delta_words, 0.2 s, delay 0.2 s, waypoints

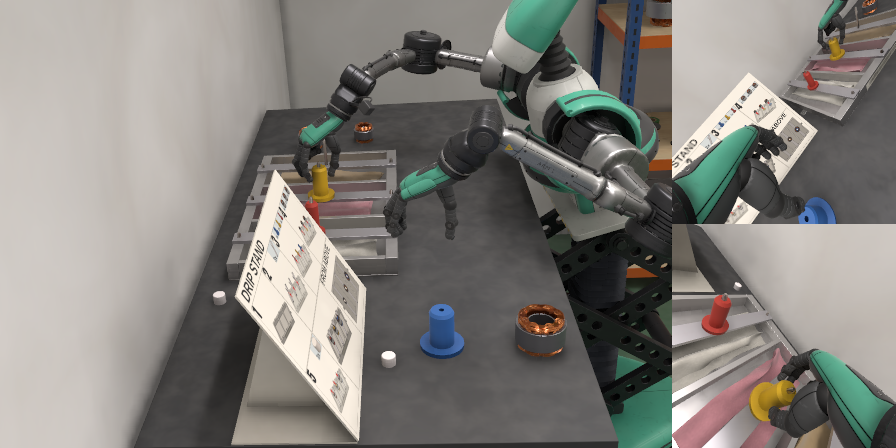R -90 736 1661, -2 100 0, -95 -2 -32, 37, tips 16 21 124, 23 74 125, 6 73 125, -10 43 57, -22 41 52. L 103 647 1202, 0 100 0, 91 1 -42, 71, tips 15 -4 125, 21 -90 126, 4 -90 126, -13 -90 122, -27 -92 108. Base. Camera 845, -3 46 89, 100 7 0

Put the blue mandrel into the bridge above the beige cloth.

R up 1 tipaway 0 open 12t499493500i500505500m500506500r500499507l501498505 L right 0 tipaway 0 close 1t500500500i500500500m500500500r500500500l500500500 B500499500
